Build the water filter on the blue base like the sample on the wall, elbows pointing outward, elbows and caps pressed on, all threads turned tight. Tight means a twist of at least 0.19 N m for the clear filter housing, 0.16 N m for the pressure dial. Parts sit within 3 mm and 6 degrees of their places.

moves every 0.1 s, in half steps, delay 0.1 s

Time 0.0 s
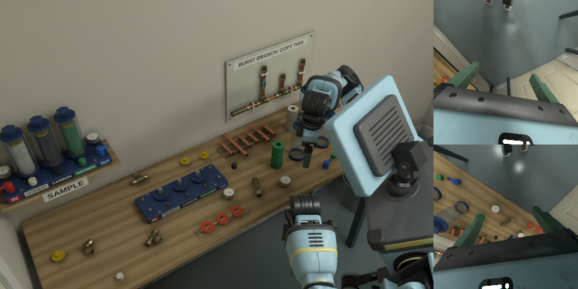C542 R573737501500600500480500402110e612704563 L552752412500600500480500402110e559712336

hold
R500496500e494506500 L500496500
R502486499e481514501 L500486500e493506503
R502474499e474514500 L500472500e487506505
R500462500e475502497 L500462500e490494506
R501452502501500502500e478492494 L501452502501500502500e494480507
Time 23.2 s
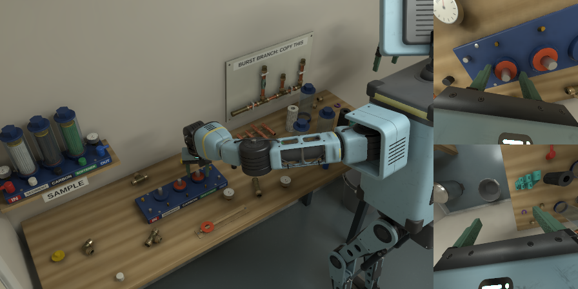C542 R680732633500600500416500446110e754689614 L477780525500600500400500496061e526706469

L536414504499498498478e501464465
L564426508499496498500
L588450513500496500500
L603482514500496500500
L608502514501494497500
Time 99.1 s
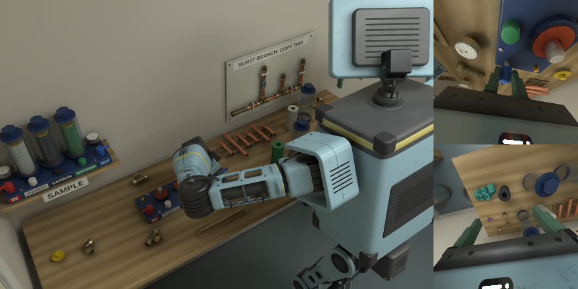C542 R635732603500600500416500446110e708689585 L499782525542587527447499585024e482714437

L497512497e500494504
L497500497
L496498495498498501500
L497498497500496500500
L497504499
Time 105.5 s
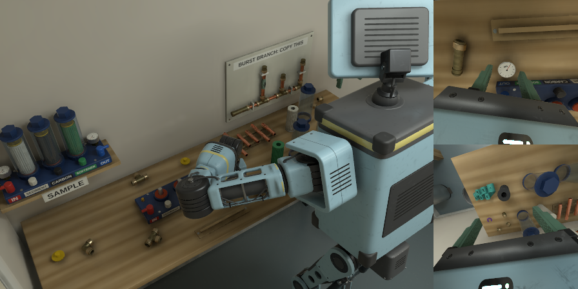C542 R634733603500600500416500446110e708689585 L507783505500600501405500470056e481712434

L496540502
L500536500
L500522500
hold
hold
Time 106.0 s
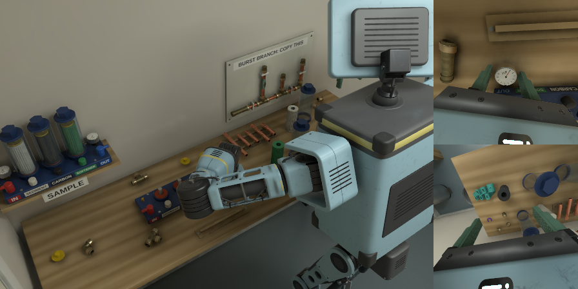C542 R634733603500600500416500446110e708689585 L506791505500600499405500470056e482714436

L500500500500500500460
L500500500500500500460
L500500500500500500460
L500500500500500500460
L500500500500500500490
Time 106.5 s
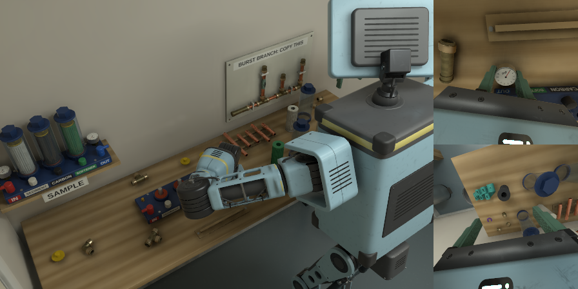C542 R634733603500600500416500446110e708689585 L506791505500600499405500470041e482714436

L500500500500500500490
L500500500500500500490
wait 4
L499478498500498500500
L495456498500494500500
L476450495500476500500
L458458487500454500500
R500500500 L440468480500434500500
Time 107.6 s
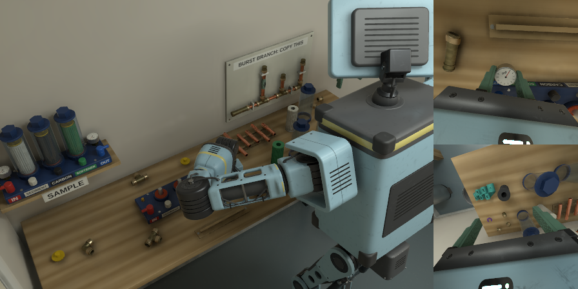C542 R634733604500600500416500446110e708689585 L501782504500600500412500453041e482710431

L430474477500424500500
L425478475501420502500e505476465
L425478475501420502500e505476470
L425476477501420502500
L425480475500418500500
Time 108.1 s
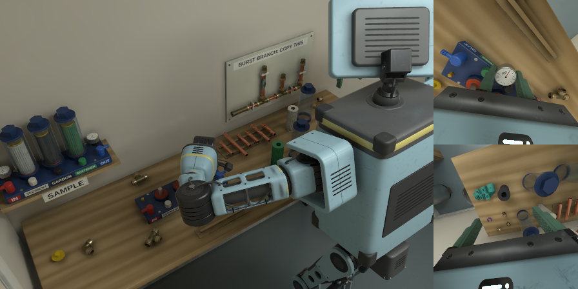C542 R634733603500600500416500446110e708689584 L482776497500600500467500406041e483705422

L425476475500418500500
L425476477501420502500
L425478477501420502500
L425478475500418500500
L425476475498418501500
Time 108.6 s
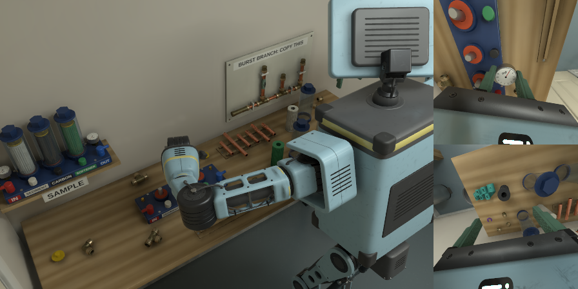C542 R634733603500600500416500446110e708689584 L461769491501600500542500409041e484703418

L425476477499420503500
L427478480501420502500
L428478482501418502500
L430476494499418503500e492496527
L432476509499420503500e488496544
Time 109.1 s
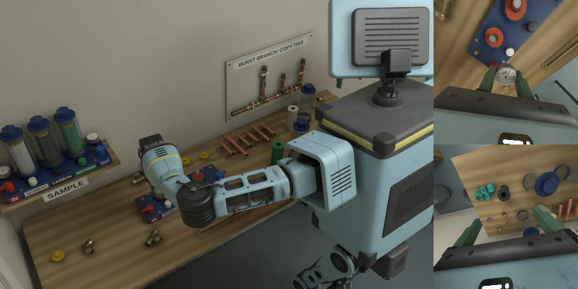C542 R634733603500600500416500446110e708689585 L441763486500600500593500464041e483702422

L438476528501420502500
L443478541501420502500
L451484544499428503500
L459496541499442503500
L474530526501464502500
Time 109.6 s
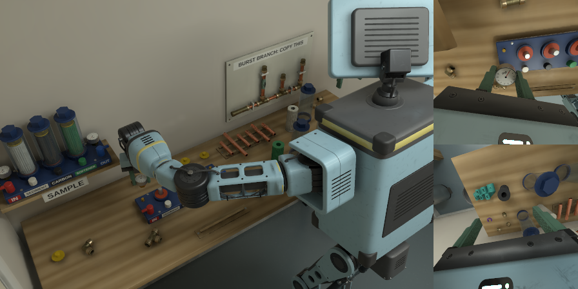C542 R634733604500600500416500446110e708689585 L427759496501600500595499532041e480703441

L488560512501486502500
L496570502501496502500
L500560500501498502500
L501546502500498500500
L501530502
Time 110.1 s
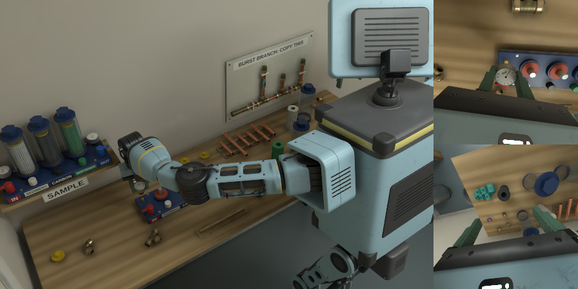C542 R634733603500600500416500446110e708689585 L425774498500600500592500539041e481710445

L500516500
L499508498
hold
hold
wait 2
L502500499500498500500
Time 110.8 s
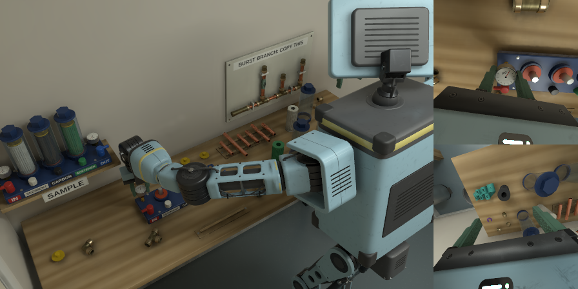C542 R634733604500600500416500446110e708689585 L425777498500600500592500539041e481711446

hold
L500498500
hold
hold
hold
L501506502
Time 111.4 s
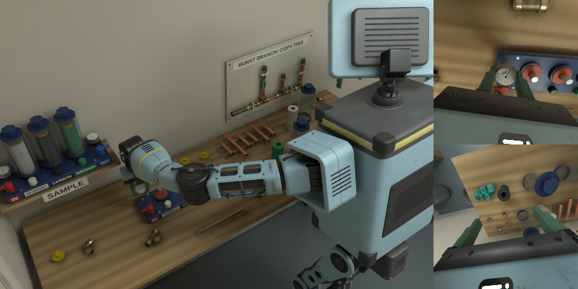C542 R634733604500600500416500446110e708689585 L425776498500600500592500540041e481711445

L503512501e499498503
L502520499
L500524500
L500526500
L500520500
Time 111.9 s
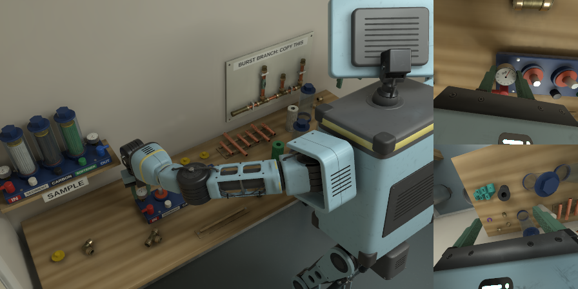C542 R634733603500600500416500446110e708689585 L425782498500600500592500540041e481712447

L500512500
hold
L502504499
hold
hold
hold
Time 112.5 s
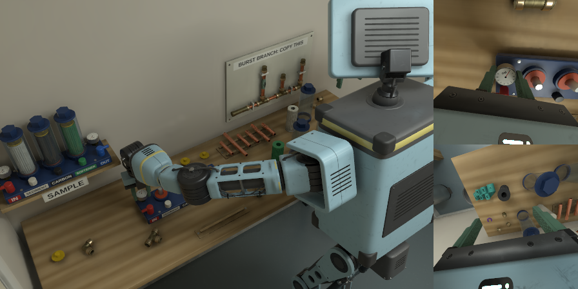C542 R634733604500600500416500446110e708689585 L425783498500600500592500540041e481712447

L500502500498508501500
L500502500498546501500
L500502500498588501500
L500502500497608499500
L500502500497612499500
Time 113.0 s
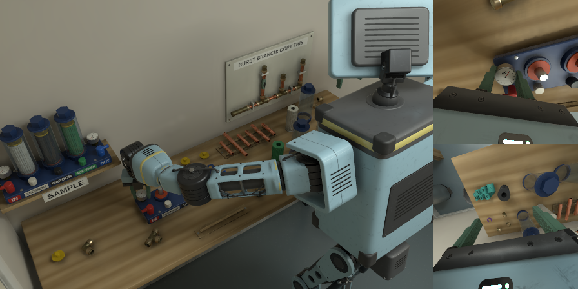C542 R634733603500600500416500446110e708689585 L425783498500600501599500488041e481713447

L500502500497612499500e499494503
L502502499497610499500
L502502499497610497500
L502502499495612498500
L502502499495612498500
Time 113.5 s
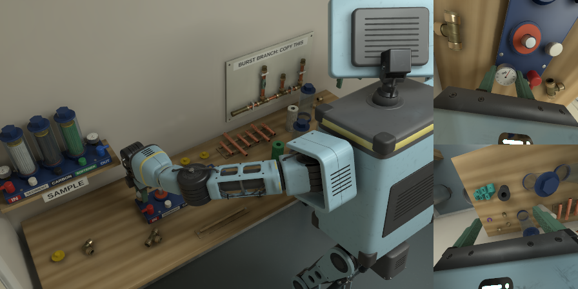C542 R634733603500600500416500446110e708689584 L425783498499600502540502408041e481712446

L502502499495610498500
L502502499495610498500e500496511
L502502499493612499500
L502502499493612499500
L502502499494610500500
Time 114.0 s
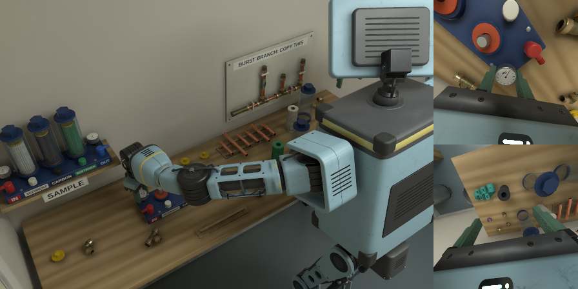C542 R634733603500600500416500446110e708689584 L425783498501600502441502419041e481712447

L502502499494610500500
L502502499494610500500
L500502500496612502500e497494503
L500502500496610502500
L500502500496610502500
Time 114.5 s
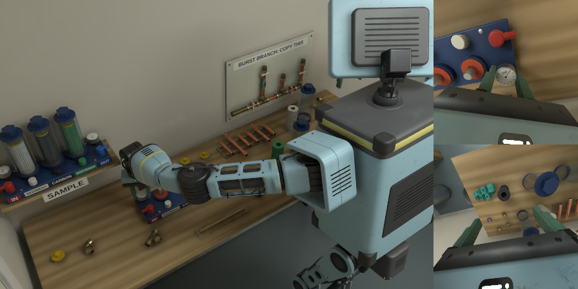C542 R634733603500600500416500446110e708689585 L425783498501600501400501508041e481712448

L500502500498612501500
L502500499497612499500
L500500500497610499500
L500500500497610499500
L500500500497604499500e499494503
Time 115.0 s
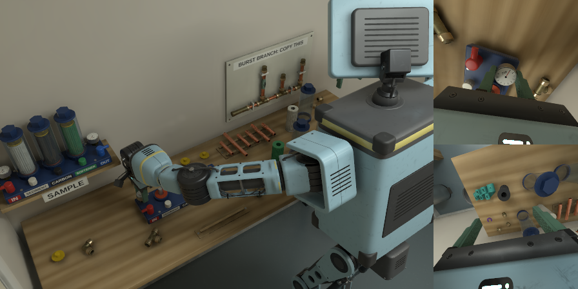C542 R634733603500600500416500446110e708689585 L425783498500600501456499590041e481713447

L500500500497566499500
hold
hold
hold
L500500500497500499516
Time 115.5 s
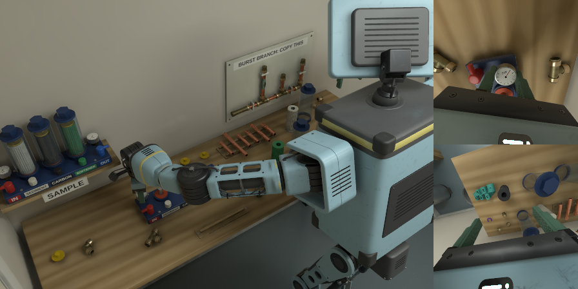C542 R634733603500600500416500446110e708689585 L425783498500600501484499599041e481712447

hold
hold
hold
L500500500500474500500
L500500500501430502500
